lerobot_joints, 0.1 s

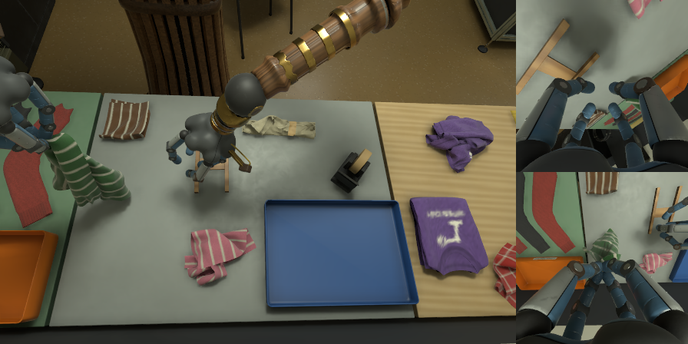R joints 37 98 -102 109 93 -76 27, 641 -108 330, 1 0 -100, 72 70 1, 3, tips 0 -10 179, 11 0 179, -2 12 178, -9 2 179. L joints 57 78 -121 112 77 -37 -120, 589 134 119, 13 -50 -86, 99 10 9, 44, tips 0 32 179, 32 0 179, 0 -32 179, -32 0 179. Torso joints 478. Base. Camera 890 266 800, -37 7 -93, 1 100 7
{"right_j1.pos": 36.9, "right_j2.pos": 97.9, "right_j3.pos": -101.7, "right_j4.pos": 108.6, "right_j5.pos": 93.4, "right_j6.pos": -76.1, "right_j7.pos": 26.6, "right_grip.pos": 1, "right_thumb_x.pos": 0.0, "right_thumb_y.pos": -9.9, "right_thumb_z.pos": 179.2, "right_index_x.pos": 11.4, "right_index_y.pos": -0.3, "right_index_z.pos": 178.5, "right_middle_x.pos": -1.5, "right_middle_y.pos": 12.5, "right_middle_z.pos": 178.2, "right_ring_x.pos": -9.5, "right_ring_y.pos": 1.7, "right_ring_z.pos": 179.2, "left_j1.pos": 57.5, "left_j2.pos": 78.1, "left_j3.pos": -121.1, "left_j4.pos": 111.6, "left_j5.pos": 76.6, "left_j6.pos": -37.1, "left_j7.pos": -120.0, "left_grip.pos": 22, "left_thumb_x.pos": 0.0, "left_thumb_y.pos": 31.5, "left_thumb_z.pos": 178.8, "left_index_x.pos": 32.0, "left_index_y.pos": 0.0, "left_index_z.pos": 178.9, "left_middle_x.pos": 0.1, "left_middle_y.pos": -32.0, "left_middle_z.pos": 178.8, "left_ring_x.pos": -31.8, "left_ring_y.pos": 0.1, "left_ring_z.pos": 178.8, "t1.pos": 478.3, "forward.pos": 0.0, "left.pos": 0.0, "turn_left.pos": 0.0}

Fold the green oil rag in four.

{"right_j1.pos": 37.1, "right_j2.pos": 98.3, "right_j3.pos": -101.2, "right_j4.pos": 108.8, "right_j5.pos": 94.2, "right_j6.pos": -76.1, "right_j7.pos": 26.0, "right_grip.pos": 0, "right_thumb_x.pos": 0.0, "right_thumb_y.pos": 15.1, "right_thumb_z.pos": 162.2, "right_index_x.pos": -22.0, "right_index_y.pos": 0.5, "right_index_z.pos": 153.4, "right_middle_x.pos": -0.2, "right_middle_y.pos": -21.1, "right_middle_z.pos": 153.7, "right_ring_x.pos": 25.9, "right_ring_y.pos": 0.0, "right_ring_z.pos": 152.0, "left_j1.pos": 58.4, "left_j2.pos": 77.6, "left_j3.pos": -121.3, "left_j4.pos": 111.9, "left_j5.pos": 76.4, "left_j6.pos": -36.3, "left_j7.pos": -120.4, "left_grip.pos": 23, "left_thumb_x.pos": 0.0, "left_thumb_y.pos": 31.5, "left_thumb_z.pos": 178.8, "left_index_x.pos": 32.5, "left_index_y.pos": -0.2, "left_index_z.pos": 178.9, "left_middle_x.pos": 0.1, "left_middle_y.pos": -32.7, "left_middle_z.pos": 178.6, "left_ring_x.pos": -31.7, "left_ring_y.pos": 0.2, "left_ring_z.pos": 178.9, "t1.pos": 479.5, "forward.pos": 0.0, "left.pos": 0.0, "turn_left.pos": 0.0}
